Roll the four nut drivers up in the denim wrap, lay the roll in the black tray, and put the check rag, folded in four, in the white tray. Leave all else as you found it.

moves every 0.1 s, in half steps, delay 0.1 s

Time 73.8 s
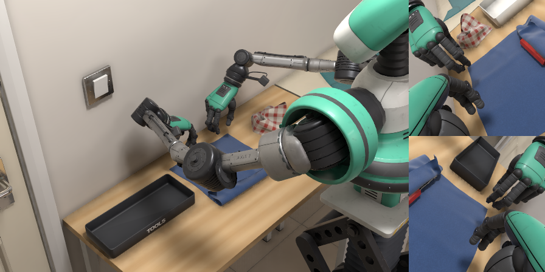C538 R509787623495600497427494432039t515520624i524574625m506574626r490540566l479539560e600728611 L478787594504600505429506430039t515480624i524426625m506426625r490460566l478461559e497729508

R581504418478506523500e635560501 L569502422524494476500
R582502416476506524500 L573502421524494476500
R580502417476506524500 L571504421524494476500e527528378
R577506420478506523500 L566508427524494476500e533518391
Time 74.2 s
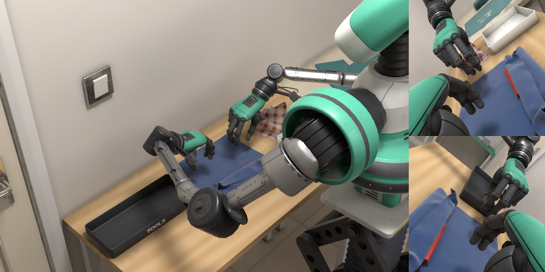C538 R524787605478596483427473438039t515520624i524574625m506574626r490540566l479539560e627741612 L493787579518596522435528430039t515480624i524426625m506426625r490460566l478461559e500739482

R564516434480506518500 L552518441519494480500
R546526451485504515500 L536528460513496486500
R527538471490502509500 L521540479508498491500
R513546486 L510546491503500495500
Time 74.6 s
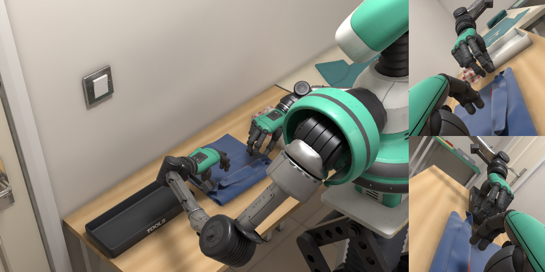C538 R536791592465590474429457444039t515520624i524574625m506574626r490540566l479539560e647746605 L503791568528590534441544432039t515480624i524426625m506426625r490460566l478461559e506743464

R503548495 L501544498
R499540498498500501500 L500536500
R499522498 L500520500500500500500
R502508499
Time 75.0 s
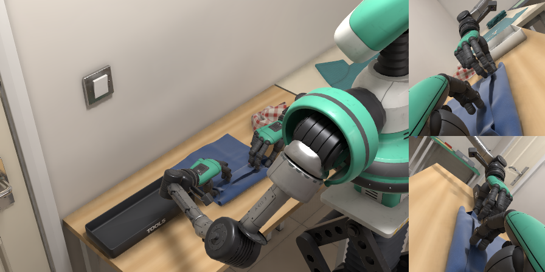C538 R536800591464589472430455445039t515520624i524574625m506574626r490540566l479539560e647749601 L504800568529589535442546432039t515480624i524426625m506426625r490460566l478461559e509746466

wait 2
Lt500501501
Rt500498501 L500502500
R500502500
L500502500
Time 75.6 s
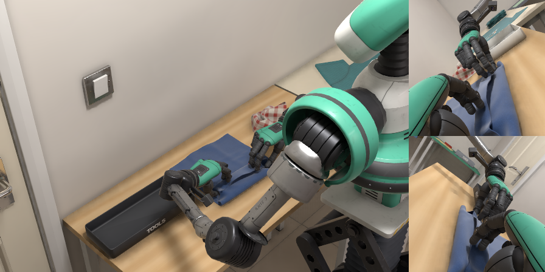C538 R537800591464589472430455445038t515521624i524574625m506574626r490540566l479539560e647750600 L504800567529589535442546432039t515480625i524426625m506426625r490460566l478461559e509746466

R498500501t500497500
hold
Lt500502500
R495502506 L495500506
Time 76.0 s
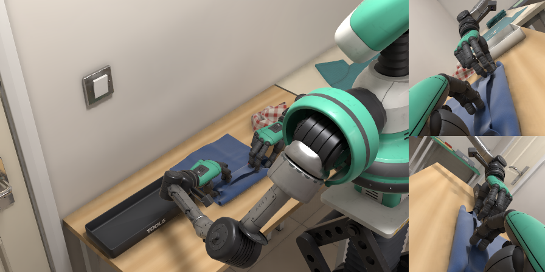C538 R536800591464589472430455445039t515520624i524574625m506574626r490540566l479539560e647750600 L504800567529589535442545432038t515479625i524426625m506426625r490460566l478461559e509746466

R489500512 L491502511
R484500517t500497500 L487500514t499503500
R484500517 L487500514
R484500517 L485500515
